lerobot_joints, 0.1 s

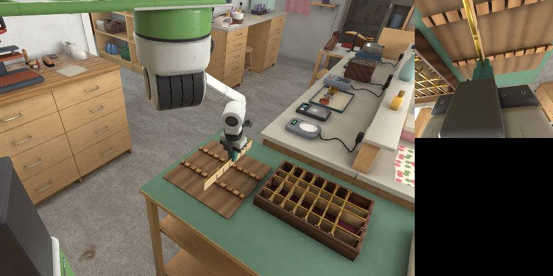R joints -83 83 124 113 -58 -58 112, 643 189 927, 15 8 -98, -43 90 1, 4. Torso joints 590. Base. Camera 151 -481 1616, 39 71 -59, 89 -45 4
{"j1.pos": -83.3, "j2.pos": 83.2, "j3.pos": 124.3, "j4.pos": 112.5, "j5.pos": -57.6, "j6.pos": -58.1, "j7.pos": 112.4, "grip.pos": 4, "t1.pos": 590.3, "forward.pos": 0.0, "left.pos": 0.0, "turn_left.pos": 0.0}

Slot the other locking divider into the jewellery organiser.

{"j1.pos": -83.2, "j2.pos": 82.9, "j3.pos": 119.7, "j4.pos": 115.6, "j5.pos": -58.8, "j6.pos": -64.1, "j7.pos": 107.4, "grip.pos": 0, "t1.pos": 589.4, "forward.pos": 0.0, "left.pos": -0.1, "turn_left.pos": 0.0}
